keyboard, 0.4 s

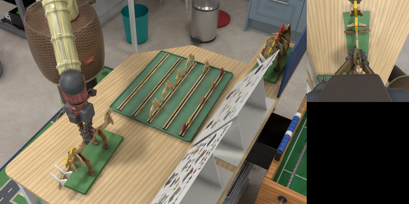R -286 1020 844, 0 100 2, -90 -1 43, 5. Base. Camera 1171, -2 71 71, 100 3 0

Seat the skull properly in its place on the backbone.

> z11
